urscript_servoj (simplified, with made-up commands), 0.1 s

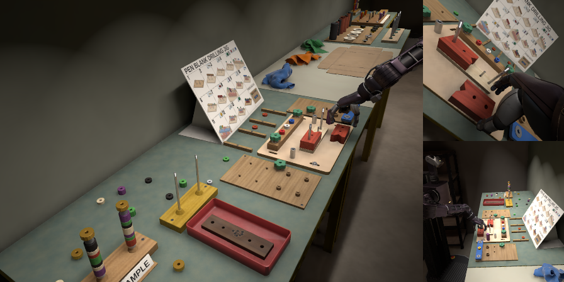R joints 108 53 -123 130 47 -55 78, 451 -130 50, 0 0 -100, 96 29 0, 60, tips 13 3 105, 20 75 105, 5 75 105, -8 34 55, -18 33 50. Torso joints 629. Base. Camera -28 862 588, 67 -55 -51, -65 -76 -5
servoj([1.8817, 0.9231, -2.1533, 2.2726, 0.8176, -0.9522, 1.3540])
rq_move(65)
set_thumb([0.013, 0.003, 0.105])
set_index([0.020, 0.075, 0.105])
set_middle([0.005, 0.075, 0.105])
set_ring([-0.008, 0.034, 0.055])
set_little([-0.018, 0.033, 0.050])
set_torso([0.629])
set_base([0.000, 0.000, 0.0000])

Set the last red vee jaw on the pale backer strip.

servoj([1.8736, 0.9214, -2.1534, 2.2686, 0.8098, -0.9500, 1.3564])
rq_move(66)
set_index([0.020, 0.076, 0.105])
set_middle([0.005, 0.076, 0.105])
set_base([0.000, 0.000, 0.0003])
